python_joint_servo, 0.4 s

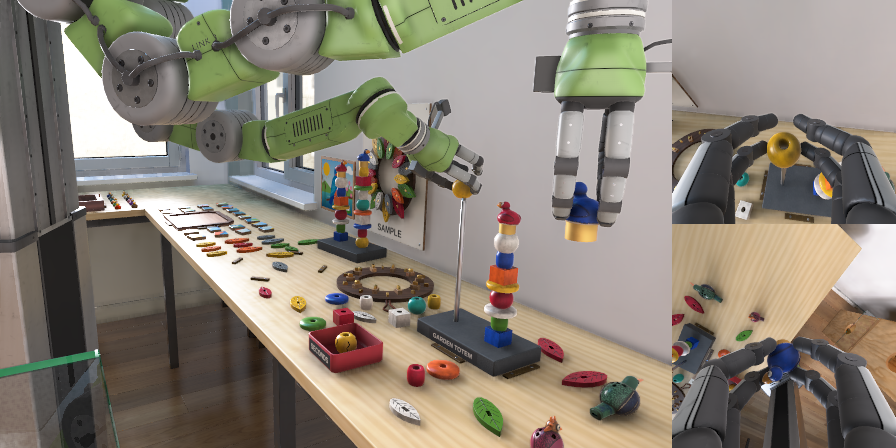R joints 26 43 53 15 122 146 -143, 602 -451 1108, 0 0 -100, -51 -86 0, 17, tips 19 -15 144, 18 18 145, -18 12 144, -18 -17 145. L joints -36 3 64 40 99 92 -55, 665 20 1073, 76 41 -50, 48 -88 0, 16, tips 18 17 144, 18 -15 143, -18 -25 146, -18 26 146. Torso joints 762. Base. Camera 325 -881 1191, 10 97 -22, 99 -11 1
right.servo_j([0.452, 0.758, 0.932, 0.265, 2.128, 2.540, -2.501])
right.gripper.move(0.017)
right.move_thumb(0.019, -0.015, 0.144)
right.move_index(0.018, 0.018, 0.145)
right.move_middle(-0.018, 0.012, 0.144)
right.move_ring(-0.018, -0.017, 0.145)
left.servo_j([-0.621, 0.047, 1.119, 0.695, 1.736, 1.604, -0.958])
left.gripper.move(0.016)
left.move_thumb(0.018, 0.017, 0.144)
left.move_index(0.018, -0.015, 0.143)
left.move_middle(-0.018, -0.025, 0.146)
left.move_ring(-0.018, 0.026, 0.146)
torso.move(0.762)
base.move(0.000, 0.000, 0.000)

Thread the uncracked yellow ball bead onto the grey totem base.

right.servo_j([0.452, 0.757, 0.934, 0.264, 2.127, 2.541, -2.502])
right.gripper.move(0.002)
right.move_thumb(0.018, -0.009, 0.142)
right.move_index(0.019, 0.001, 0.138)
right.move_middle(-0.019, 0.006, 0.142)
right.move_ring(-0.018, -0.002, 0.139)
left.servo_j([-0.621, 0.043, 1.079, 0.695, 1.741, 1.571, -0.909])
left.gripper.move(0.015)
left.move_index(0.018, -0.014, 0.143)
left.move_middle(-0.018, -0.013, 0.143)
left.move_ring(-0.018, 0.012, 0.143)
